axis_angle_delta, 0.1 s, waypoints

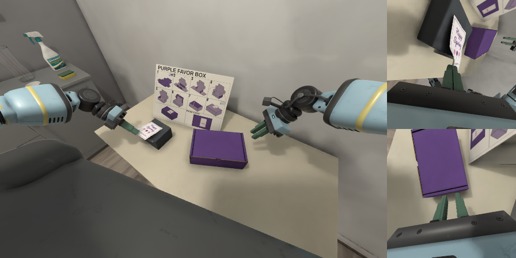R 570 -101 141, -11 45 -89, 97 24 0, 19. L 417 398 121, 5 -74 -67, 6 -67 74, 0. Base. Head 20 50. Camera 165 27 573, 60 22 -77, 34 -94 0

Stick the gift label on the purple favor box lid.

right position: 0.0 0.0 0.0
left position: 1.1 -4.2 6.9; rotation: -0.15 0.73 0.67 7.3; gripper: 0.0
base: 0.0 0.0 -0.1
head: -0.5 -0.2
